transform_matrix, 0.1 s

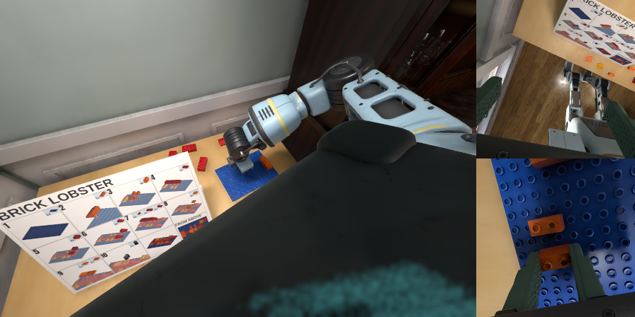R 455 -274 30, 14 -20 -97, -98 7 -16, 30. L 371 332 633, 0 0 -100, 0 -100 0, 110. Base. Head -35 54. Camera 150 -42 611, 48 -34 -81, -58 -82 0
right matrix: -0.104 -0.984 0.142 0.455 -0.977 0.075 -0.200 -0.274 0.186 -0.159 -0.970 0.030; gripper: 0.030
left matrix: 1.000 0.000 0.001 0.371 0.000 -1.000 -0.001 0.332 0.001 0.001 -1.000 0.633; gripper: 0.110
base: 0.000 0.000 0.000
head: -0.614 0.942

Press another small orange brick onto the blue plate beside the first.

right matrix: -0.104 -0.984 0.142 0.457 -0.977 0.074 -0.199 -0.276 0.186 -0.159 -0.970 0.030; gripper: 0.000
left matrix: 1.000 0.000 0.002 0.371 0.000 -1.000 -0.001 0.332 0.002 0.001 -1.000 0.633
